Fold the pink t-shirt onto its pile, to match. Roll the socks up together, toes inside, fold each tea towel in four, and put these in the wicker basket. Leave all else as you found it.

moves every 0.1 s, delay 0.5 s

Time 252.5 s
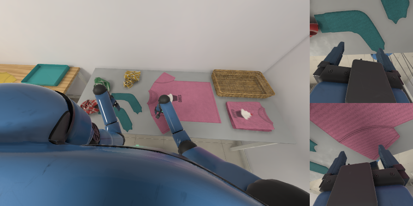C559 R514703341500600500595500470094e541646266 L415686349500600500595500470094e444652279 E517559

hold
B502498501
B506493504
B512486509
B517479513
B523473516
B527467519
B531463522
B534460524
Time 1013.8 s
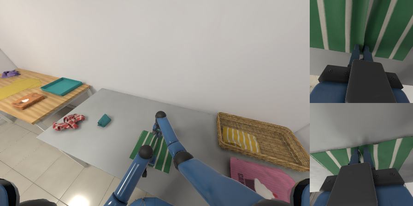C542 R506699365495599486594500466015e534639298 L489700317504599510594500466014e445659245 E500542

hold
L500503500500500500497
hold
L500504500
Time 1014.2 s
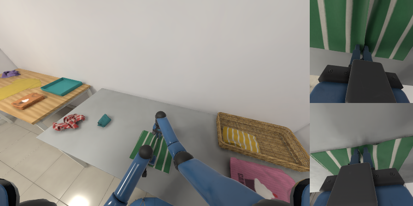C542 R506699365495599486594500466014e534639298 L489700317504599510594500466011e445659245 E500542

hold
hold
R500504500499500500493
R500503500499500500493 L500503500
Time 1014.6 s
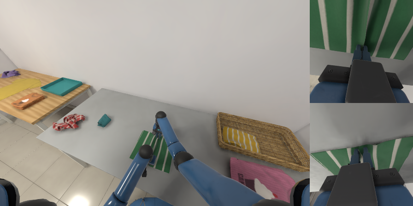C542 R506699365495599486594500466014e535639297 L489700317504599510594500466006e445659245 E500542

R500501500500500500493 L500501500
R500499500 L500499500
R500499499500500500495
R500500499500500500495
R500500500500500500495
hold
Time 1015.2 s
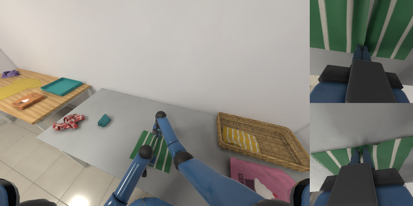C542 R506699365495599485594500466013e535639297 L489700317504599510594500466006e445659245 E500542

hold
hold
hold
hold
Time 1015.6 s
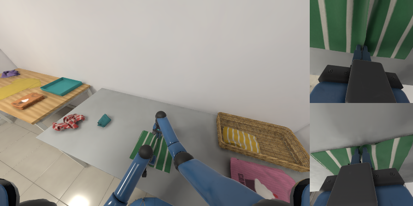C542 R506699364495599486594500466010e535639297 L489699316504599510594500466006e445659245 E500542

L500500500
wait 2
R500498500 L500498500
R500492500e500491500 L500492500e500491500
R500483500e500482500 L500483500e500482500
R500477500e500478500 L501477500e500478501
R500476499e500479500 L500476499e501479501
R500478500e500479500 L500478499e500479500
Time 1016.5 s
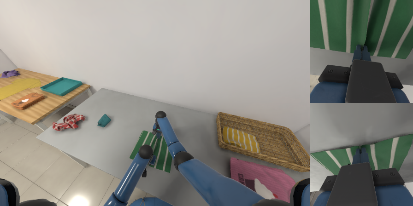C542 R507699364495599485594500466004e535639297 L489699316504599510594500466006e445659245 E500542

R500484500e500479501 L500484500e499480499
R500492500e500488500 L500493500e500488499
L500499500
hold
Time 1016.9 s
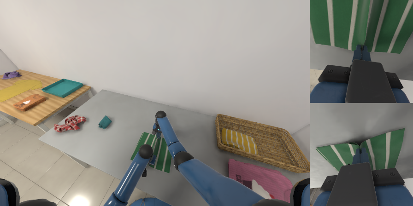C542 R506698364495599486594500466004e535639297 L489699316504599510594500466006e445659245 E500542

hold
hold
hold
hold
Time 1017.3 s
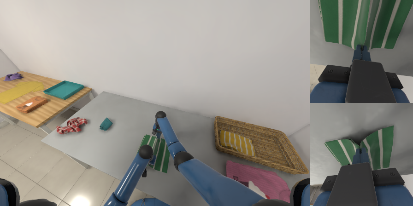C542 R506699364495599486594500466004e535639297 L489700316504599510594500466006e445659245 E500542

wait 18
R500496500 L500496500501500500500
R501491501501501500500 L500491500502500500500
R502486502503501500500 L500485501503501500500
R503482501504501500500 L501480502504501500500
R504477502504502500500 L502475503505501501500
R506473503505502500500 L502472504506502501500
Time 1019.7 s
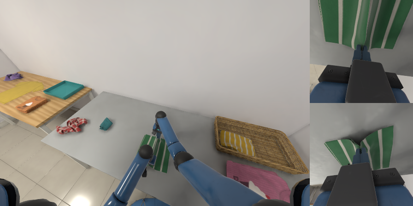C542 R506699364495599485594500466004e535639297 L489700316504599510594500466006e445659245 E500542

R508472504506504500500 L502471505508504501500
R510473503507506501500 L501472506508505503500
R512474503507508502500 L501474508508506504500
R515475503507509503500 L502475509508507505500
